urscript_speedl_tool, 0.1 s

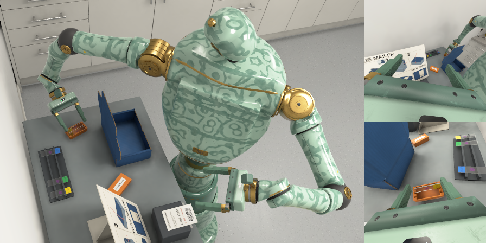R -241 1382 972, 56 53 -64, -76 2 -65, 74. L 214 1019 534, -92 35 19, 23 7 97, 110. Base. Camera 1435, 12 80 59, 99 -15 0

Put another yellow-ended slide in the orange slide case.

speedl(in_tool([-0.017, 0.000, 0.005, 0.00, 0.00, 0.00]), a=5) # right
rq_move(92) # right
speedl(in_tool([0.000, 0.000, 0.000, 0.00, 0.00, 0.00]), a=5) # left
rq_move(0) # left
set_base([0.000, 0.000, 0.00])
